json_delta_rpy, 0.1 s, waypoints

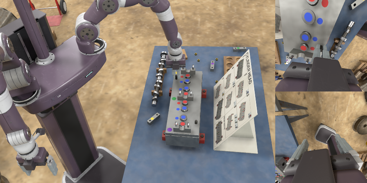R 283 -333 231, 1 0 -100, -79 -61 0, 94. L 325 466 144, 0 0 -100, -79 -61 0, 11. Base. Camera 1046 -472 1196, -53 48 -69, 75 65 -12

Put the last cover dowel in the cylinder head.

{"right": {"position": {"x": -0.3, "y": -0.2, "z": 0.1}}, "left": {"position": {"x": 0.5, "y": -0.2, "z": -8.2}, "rotation": {"roll": 0.0, "pitch": -0.1, "yaw": 0.8}, "grip": 0.00}, "base": {"forward": -0.1, "left": -0.8, "turn_left": 0.0}}
